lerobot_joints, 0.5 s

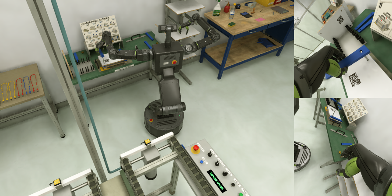R joints 129 79 -92 114 127 -84 -21, 341 -270 1169, 1 0 -100, 43 90 1, 51, tips 15 14 124, 21 79 125, 4 80 125, -13 80 121, -28 82 110. L joints 90 79 -79 77 50 -105 90, 399 661 1029, -2 -1 -100, 19 -98 1, 24, tips 15 -29 123, 21 -69 125, 4 -69 125, -13 -68 122, -28 -68 110. Torso joints 406. Base. Camera -1712 542 2442, 67 -13 -73, -20 -98 -1
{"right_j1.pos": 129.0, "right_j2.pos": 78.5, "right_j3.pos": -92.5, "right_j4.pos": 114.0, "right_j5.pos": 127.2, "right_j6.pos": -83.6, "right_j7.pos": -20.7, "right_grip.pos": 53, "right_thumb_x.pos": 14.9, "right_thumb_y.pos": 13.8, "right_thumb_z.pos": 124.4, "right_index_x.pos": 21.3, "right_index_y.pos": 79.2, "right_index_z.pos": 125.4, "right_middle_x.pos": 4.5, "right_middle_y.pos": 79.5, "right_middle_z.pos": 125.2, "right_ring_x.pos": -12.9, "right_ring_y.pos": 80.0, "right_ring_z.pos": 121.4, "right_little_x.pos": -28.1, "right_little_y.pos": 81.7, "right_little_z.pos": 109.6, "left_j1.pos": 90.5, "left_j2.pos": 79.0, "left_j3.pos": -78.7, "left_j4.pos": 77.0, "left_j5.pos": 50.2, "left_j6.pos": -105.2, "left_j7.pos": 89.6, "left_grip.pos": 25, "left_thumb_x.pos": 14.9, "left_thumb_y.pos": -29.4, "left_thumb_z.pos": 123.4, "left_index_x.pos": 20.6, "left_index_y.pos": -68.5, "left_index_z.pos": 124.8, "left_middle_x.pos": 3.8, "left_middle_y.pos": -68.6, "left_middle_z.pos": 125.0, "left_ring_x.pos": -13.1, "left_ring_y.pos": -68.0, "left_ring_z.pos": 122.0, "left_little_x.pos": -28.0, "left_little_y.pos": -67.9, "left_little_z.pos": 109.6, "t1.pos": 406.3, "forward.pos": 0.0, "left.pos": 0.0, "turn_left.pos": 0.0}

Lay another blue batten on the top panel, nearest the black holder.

{"right_j1.pos": 129.0, "right_j2.pos": 78.5, "right_j3.pos": -92.5, "right_j4.pos": 114.0, "right_j5.pos": 127.2, "right_j6.pos": -83.6, "right_j7.pos": -20.7, "right_grip.pos": 53, "right_thumb_x.pos": 14.9, "right_thumb_y.pos": 13.8, "right_thumb_z.pos": 124.5, "right_index_x.pos": 21.3, "right_index_y.pos": 79.8, "right_index_z.pos": 125.4, "right_middle_x.pos": 4.5, "right_middle_y.pos": 79.9, "right_middle_z.pos": 126.0, "right_ring_x.pos": -12.9, "right_ring_y.pos": 79.7, "right_ring_z.pos": 121.2, "right_little_x.pos": -28.0, "right_little_y.pos": 81.8, "right_little_z.pos": 109.6, "left_j1.pos": 87.8, "left_j2.pos": 79.5, "left_j3.pos": -79.4, "left_j4.pos": 77.5, "left_j5.pos": 51.1, "left_j6.pos": -102.7, "left_j7.pos": 91.6, "left_grip.pos": 9, "left_thumb_x.pos": 15.1, "left_thumb_y.pos": -57.6, "left_thumb_z.pos": 112.3, "left_index_x.pos": 20.3, "left_index_y.pos": -51.6, "left_index_z.pos": 119.8, "left_middle_x.pos": 4.3, "left_middle_y.pos": -60.6, "left_middle_z.pos": 122.5, "left_ring_x.pos": -12.6, "left_ring_y.pos": -62.8, "left_ring_z.pos": 120.7, "left_little_x.pos": -27.9, "left_little_y.pos": -67.8, "left_little_z.pos": 109.5, "t1.pos": 406.3, "forward.pos": -0.1, "left.pos": -0.1, "turn_left.pos": 0.0}
